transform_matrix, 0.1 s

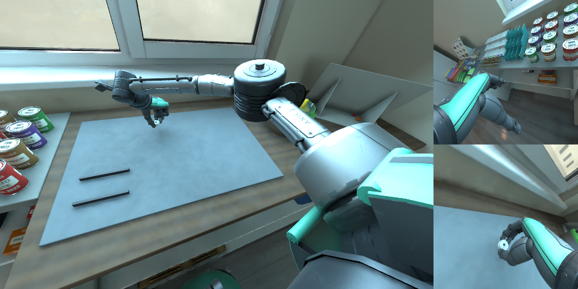R 682 -169 58, 2 -4 -100, 65 -76 5, 17, tips 15 30 124, 24 62 125, 6 61 125, -10 41 57, -22 41 52. L 389 429 212, 0 0 -100, -86 -51 0, 96, tips 15 12 123, 21 -106 124, 4 -106 125, -13 -107 122, -28 -104 102. Base. Head -35 35. Camera 160 -50 449, 54 -47 -70, -56 -82 12
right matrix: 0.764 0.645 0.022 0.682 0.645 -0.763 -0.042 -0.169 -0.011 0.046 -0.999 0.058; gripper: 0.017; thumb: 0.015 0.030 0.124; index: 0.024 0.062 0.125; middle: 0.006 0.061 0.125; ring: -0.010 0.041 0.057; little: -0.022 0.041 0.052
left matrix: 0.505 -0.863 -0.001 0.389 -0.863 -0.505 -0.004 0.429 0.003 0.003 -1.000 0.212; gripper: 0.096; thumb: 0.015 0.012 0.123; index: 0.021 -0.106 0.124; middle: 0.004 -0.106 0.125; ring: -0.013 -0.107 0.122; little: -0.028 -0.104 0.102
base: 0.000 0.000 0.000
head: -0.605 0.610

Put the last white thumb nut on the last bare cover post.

right matrix: 0.764 0.645 0.022 0.679 0.645 -0.763 -0.043 -0.175 -0.011 0.047 -0.999 0.064; gripper: 0.002; thumb: 0.017 0.047 0.118; index: 0.022 0.053 0.122; middle: 0.006 0.053 0.122; ring: -0.010 0.043 0.056; little: -0.022 0.041 0.051
left matrix: 0.505 -0.863 0.000 0.389 -0.863 -0.505 -0.004 0.428 0.003 0.002 -1.000 0.212
